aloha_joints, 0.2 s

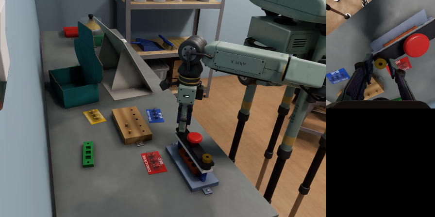R joints -86 108 75 128 67 90 -14, 563 107 118, 0 0 -100, 51 86 0, 36. Torso joints 569. Base. Camera 920 764 611, -34 -79 -51, -93 35 7
[-1.503, 1.887, 1.306, 2.237, 1.163, 1.570, -0.238, 0.30, 0.569, 0.000, 0.000, 0.000]

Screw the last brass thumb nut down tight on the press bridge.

[-1.506, 1.897, 1.307, 2.236, 1.158, 1.564, -0.698, 0.30, 0.568, 0.000, 0.000, 0.000]
